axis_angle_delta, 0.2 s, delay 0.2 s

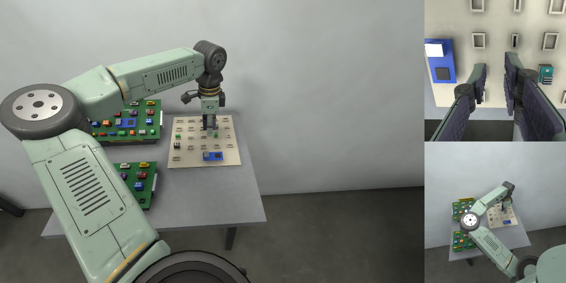R 714 -144 79, -1 1 -100, 98 -20 -1, 20. Base. Camera 234 -21 529, 67 -18 -72, -26 -96 0

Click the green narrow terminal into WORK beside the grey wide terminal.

position: 2.0 -3.0 -2.1; rotation: -0.38 -0.92 0.02 0.7
base: 0.0 0.0 0.0
